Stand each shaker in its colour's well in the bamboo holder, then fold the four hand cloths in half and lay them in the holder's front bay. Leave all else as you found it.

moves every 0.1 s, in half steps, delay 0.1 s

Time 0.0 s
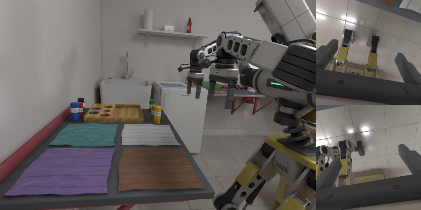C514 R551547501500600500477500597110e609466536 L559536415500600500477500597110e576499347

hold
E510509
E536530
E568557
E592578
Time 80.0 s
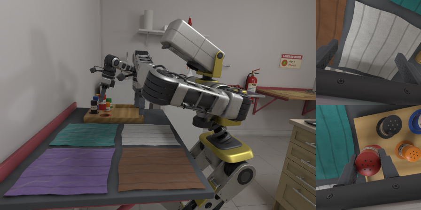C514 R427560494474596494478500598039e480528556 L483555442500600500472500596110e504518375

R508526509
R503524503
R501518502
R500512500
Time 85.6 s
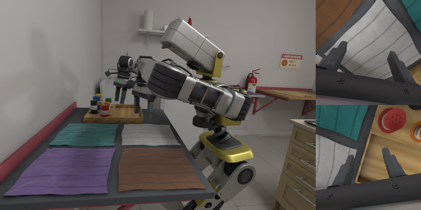C514 R452560491487599490434499575052e484527561 L488560439500600500430500572079e508512370

R547512489506464495500 L512510493500468500500
R549512489506464495500 L512510493500466500495
R549512487505466497500 L512510495500466500500
R549512487505466497500e497496497 L512512495500466500494
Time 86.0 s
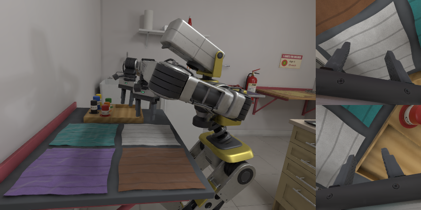C514 R463563489492599492416498555049e484528561 L491563437500600500415500552068e509512368

R549510489505464497500e496492493 L512512493500466500500
R549510489505464497497 L512510493500468500495
R549512489505464497500 L512510495502468501500
R547512489505466497500 L512512495500466500494
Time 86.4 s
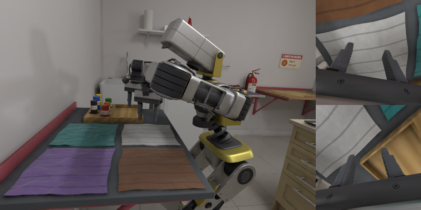C514 R475566486496600494404498528046e482527559 L494565436500600500404500526057e510512366

R547510489507466498500 L512512493500466500500e508490494
R547510489507466498500 L512510495500468500495
R545514490505468497500 L512512495500468500500
R540518491503470497497 L510518495501472498500
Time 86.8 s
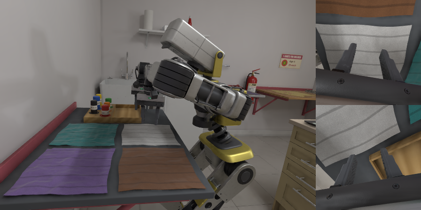C514 R484568484498600498400498505046e480527556 L496568435500600500400500504046e512510365

R531524492503476497497 L507524496500478500500
R523532494502484499500 L505532497500484500500
R513540498502492499500 L502540499
R504544499500496500500 L502544501500498500500
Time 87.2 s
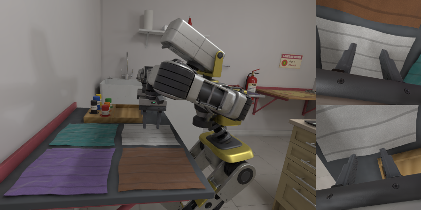C514 R491574483500600500401500487043e477530553 L498574434500600500401500486046e511513364

R500542500 L500542500
R499536502 L500536500
R500526500 L500526500
R500516500 L500518500
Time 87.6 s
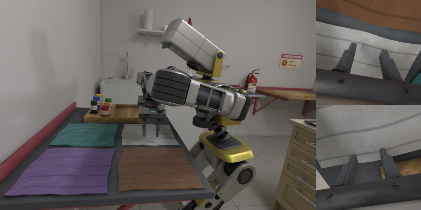C514 R491582483500600500401500486043e477534553 L498582434500600500401500486046e510516364

R500508500 L500508500
hold
hold
hold
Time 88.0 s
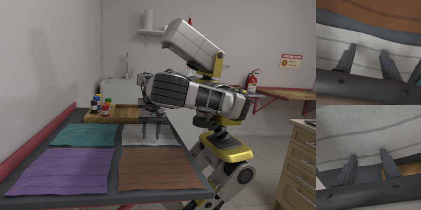C514 R491584483500600500401500486043e477535553 L498584434500600500401500486046e510518364

R500504500 L500504500
R500508500 L500508500
R500512500 L500514500
R498516501 L500516500
R498516501 L502516501
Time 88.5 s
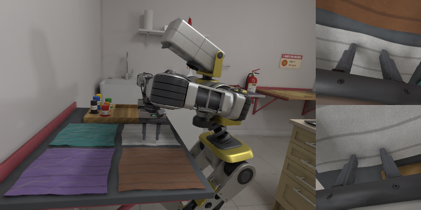C514 R491585483500600500401500486043e477536553 L498585434500600500401500486046e509519364

R500512500 L502512501
R500510500 L500510500
R500508500 L498508499
R500506500 L500506500
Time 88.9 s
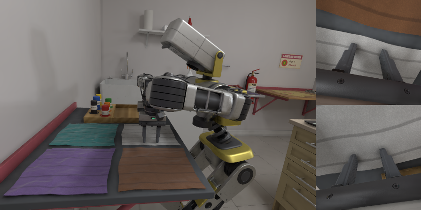C514 R491588483500600500401500486043e478537554 L498588434500600500401500486046e509520364

hold
L500502500500500500497
L500502500500500500496
hold
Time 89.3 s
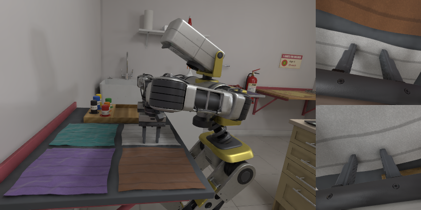C514 R491589483500600500401500486043e478538554 L498589434500600500401500486043e509521364

L500502500500500500503
hold
hold
R500502500500500500496 L500502500500500500495
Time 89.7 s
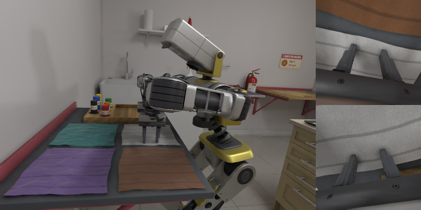C514 R491589483500600500401500486043e478538554 L498589434500600500401500486045e509521364

hold
hold
hold
R498502499500500500495 L500502500500500500494
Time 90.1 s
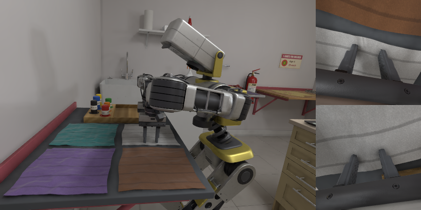C514 R491589483500600500401500486040e478538554 L498589434500600500401500486040e509521364

hold
hold
R500502500500500500494 L498502499500500500495
hold
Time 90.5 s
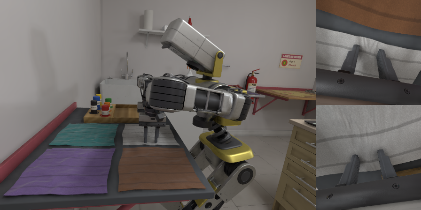C514 R491589483500600500401500486030e478538554 L498589434500600500401500486030e509521364

R500502500500500500495 L500502500500500500494
hold
R500502500500500500494 L500502500500500500495
hold
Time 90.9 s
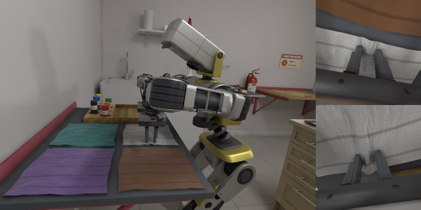C514 R491589483500600500401500486020e478538554 L498589434500600500401500486020e509521364

R500502500500500500495 L500502500500500500494
hold
R500502500500500500495 L501502498501500498495
hold
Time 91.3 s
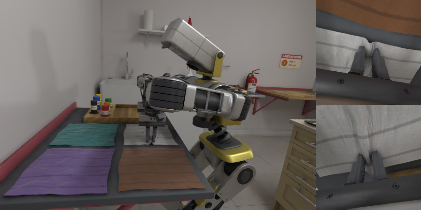C514 R491589483500600500401500486011e478538554 L498589434500600500401500486009e509521364

hold
L502502501500500500500
R500502500500500500495 L500502500500500500495
R500502500500500500495 L500502500500500500495
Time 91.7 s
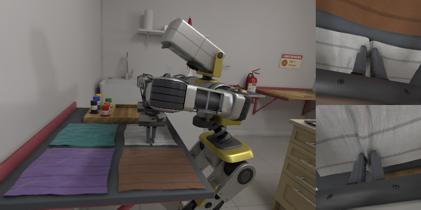C514 R491589483500600500401500486003e478538553 L498589434500600500401500486003e509521364

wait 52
R500498500 L500498500
R500492500 L500492500
R500482500 L500482500
R500474500e498478499 L501472498
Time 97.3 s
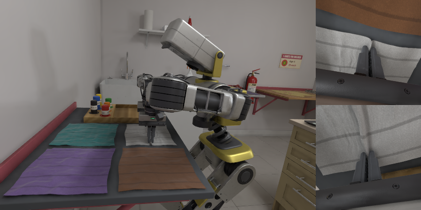C514 R491587483500600500401500486003e477537553 L498587434500600500401500486003e509520364

R498466499 L501466498e506478500
R500462500 L500462500e508470500
R500460500500498500500 L499460502500498500500e506476502
R499458502 L499460502e506480500
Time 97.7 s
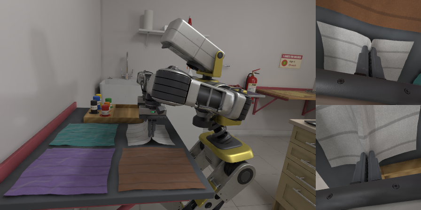C514 R491580483500600500401500486003e477532553 L498580434500600500401500486003e510516364

R498456501 L498456501
R498456501 L496454501
R495452503 L495452503
R493450504 L494450505
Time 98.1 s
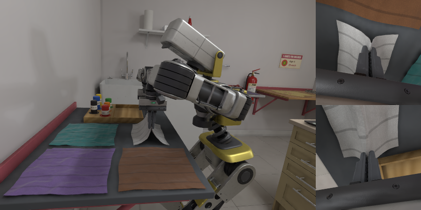C514 R490571483500600500401500485003e477528553 L498571435500600500401500485003e512511364

R492450506 L494450507
R492450506 L493450504
R494454505 L493454504
R495462503 L495462503
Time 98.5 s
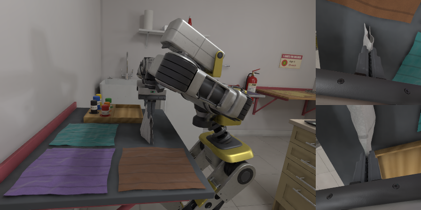C514 R489560484500600500401500485003e478523553 L496560436500600500401500485003e513507365

R495474503 L497474503
R498484501 L498484501
R500492500 L498492501
hold
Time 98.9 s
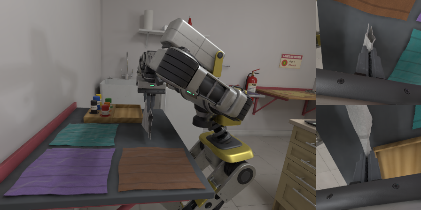C514 R488554485500600500401500485003e478521553 L496554436500600500401500485003e513504366

L500500500
hold
hold
hold
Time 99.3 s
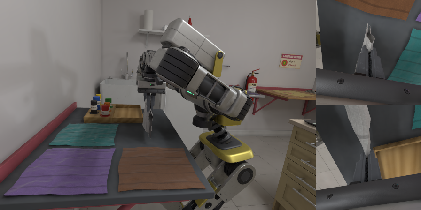C514 R488554485500600500401500485003e478521553 L496554436500600500401500485003e513504366

hold
hold
hold
hold
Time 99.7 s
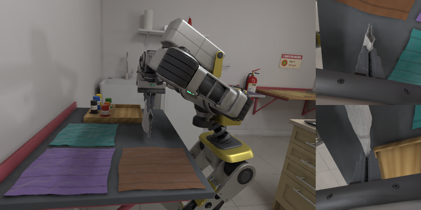C514 R488554485500600500401500485003e478521553 L496554436500600500401500485003e513504366

hold
hold
hold
hold
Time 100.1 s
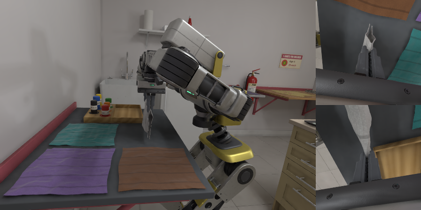C514 R488554485500600500401500485003e478521553 L496554436500600500401500485003e513504366

hold
hold
B500500496
B500500484
B500500467
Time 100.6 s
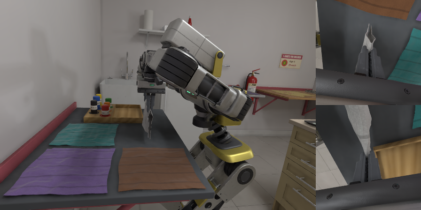C514 R488554485500600500401500486003e479521553 L495554437500600500401500486003e513504366

R499500502 B500500451
L500500502 B500500440
R502500502 B500500434
B500500432
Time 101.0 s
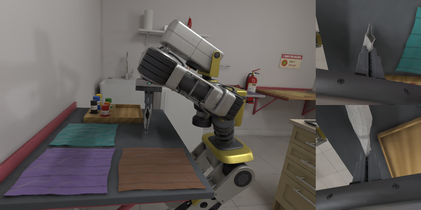C514 R493554497500600500400500501003e492521564 L492554448500600500400500501003e501504374

B500500436
B500500446
B500500460
B500500476
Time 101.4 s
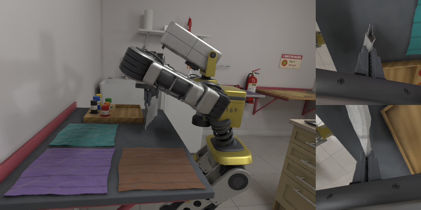C514 R501554510500600500402500519003e513521576 L491554461500600500402500519003e486504388

R498500498
L500500498
hold
hold
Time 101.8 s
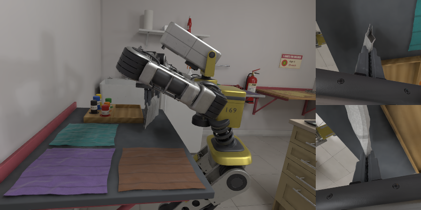C514 R502554511500600500402500521003e517521578 L491554463500600500402500521003e483504391

hold
hold
hold
hold
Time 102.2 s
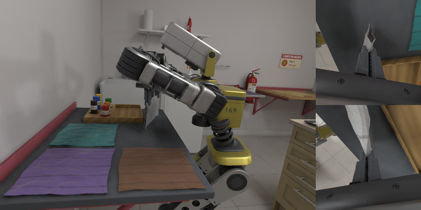C514 R502554511500600500402500521003e517521578 L491554463500600500402500521003e483504391

hold
R494496504500498500500 L496498504
R487494511500498502500 L493494509500498502500
R478488520500496504500e515496509 L487488517500494504500
R470484525500492504500e521486510 L482482524500492504500
R459480532501490506500e521488510 L474480530501490506500
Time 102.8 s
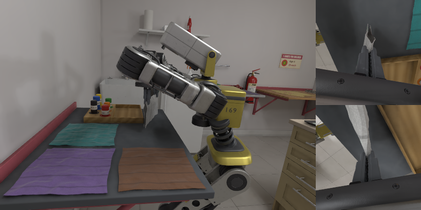C514 R499553513498600500402498520003e519521579 L490553465499600501402499519003e483503393

R449482538501488506500e519496510 L469482535501488506500
R443486543501488508500e521494510 L463486539501488508500
R439490543501488508500 L459490542501488508500
R437492543501488510500 L457494542501488508500
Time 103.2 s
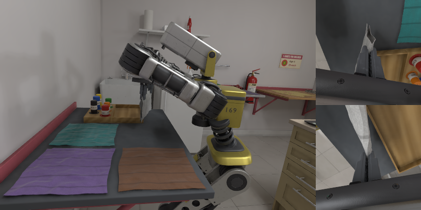C514 R489549521494600500401494511003e523519582 L483549473494600500401494511003e483500400

R435498544501488510500 L455498542501488508500
R433500544501488510500 L453498542501488510500
R431500542501488510500 L453498542501488510500
R433500542501488510500 L453500542501488510500
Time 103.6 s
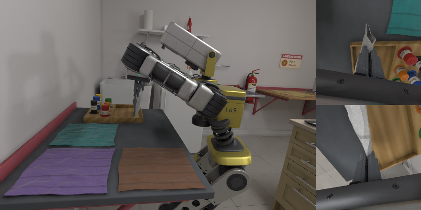C514 R473548532487599499401487501003e524521583 L472548483487599500401487501003e483500412

R435500542501488510500 L453502540501488510500
R435502540501490510500e494500497 L453504538501490510500
R435504536501490510500 L451504538499492512500
R437504533499490512500 L451506536499492512500
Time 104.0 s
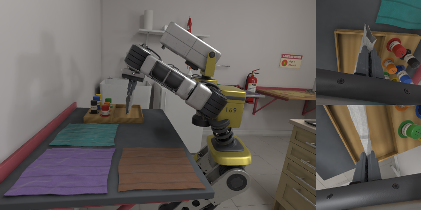C514 R461549539481598498402481494003e523522582 L464549490482598499402481494003e484500420

R437506533499492512500 L453506536499490512500
R438508531499492512500 L455508532499490510500
R444510529499492510500 L456510530499492510500
R452512522499494510500 L462512523501494510500
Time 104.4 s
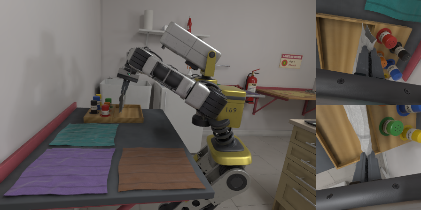C514 R447550547474596496404474487003e520523581 L453550498474596496404474487003e486502431

R461516515501496508500 L469516517501496508500
R473520508501498506500 L477520508499498506500
R482524504501500506500 L484524503499500506500
R490524501499500506500 L490524499501500506500
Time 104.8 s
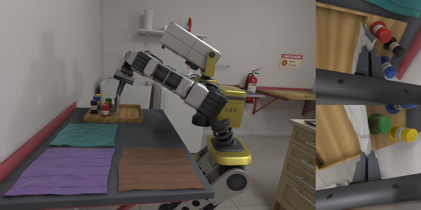C514 R438553550469595495406468484003e518525580 L446553502469595494406468484003e487506437

R498522498499500506500 L496524498500500504500
R504522500 L504522500498500504500
R508520501500500504500 L510520501499500506500
R512518503499500506500 L512518503501500506500
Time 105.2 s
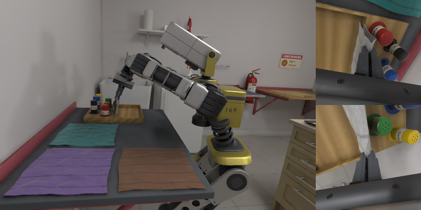C514 R437558550465594494408465484003e520528581 L445559502465594494408465485003e486507436

R514518503499500506500 L514516501501500506500
R514518503499500506500 L516516503499500506500
R516516503499500506500 L516516503499500506500
R518516504499500506500 L518516504499500506500
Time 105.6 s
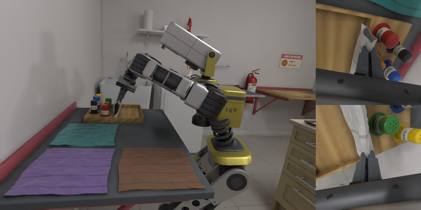C514 R440563551460592493410460485003e526531585 L449563502460592494410460485003e486507436

R518516504499500506500 L518516502499500506500
R516514503499500506500 L516514503498500504500
R514512501 L512512503498500504500
R510508501500500502500 L510508501
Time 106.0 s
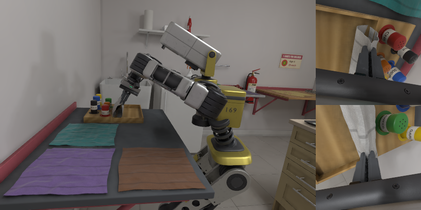C514 R444566551457590492411456485003e531532587 L452566503457590493411456485003e486507436

R506506501500500502500 L506506501500500502500
L502502500
hold
hold
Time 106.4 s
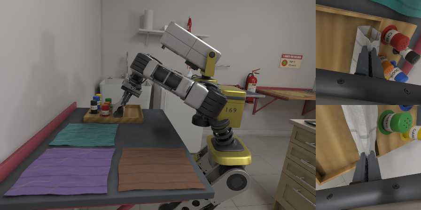C514 R445567552455589492412455485003e533533588 L454567503455589493412455485003e486507436

hold
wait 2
R502502502500500502500 L502502500500500502500
R506504501 L506506501
R510508501498500504500 L510508501498500504500
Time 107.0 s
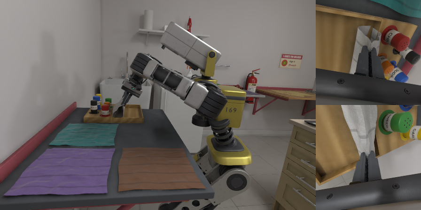C514 R446567552455589492412454485003e534533588 L454568503455589493412454485003e486507436

R512512501499500506500 L512512503499500506500
R516516503499500508500 L516514503499500508500
R520518504499500508500 L520518502499500508500
R520518504499500508500 L522518504499500508500
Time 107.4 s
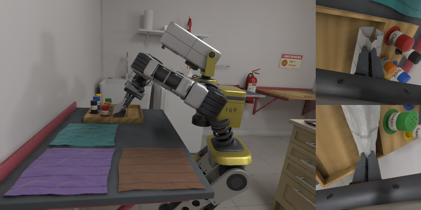C514 R449570552451587491415450485003e538534589 L457570504451587492415450486003e487507437

R520516504499500508500 L520518504499500508500
R520518504499500508500 L518518502497500508500
R520518502499500508500 L520518502497500508500
R518518502499500508500 L520516504499500508500
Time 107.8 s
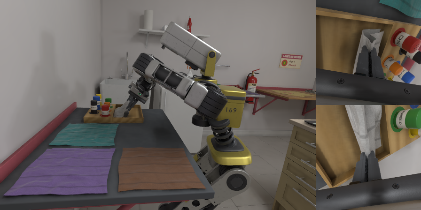C514 R454574553445583491418444486003e548535592 L462575505445583490418444487003e489507441

R518516504499500508500 L518516502499500506500
R518516504499500506500 L518518502499500506500
R518516502499500506500 L516516503499500506500
R516516503499500506500 L516516503499500506500e501516510
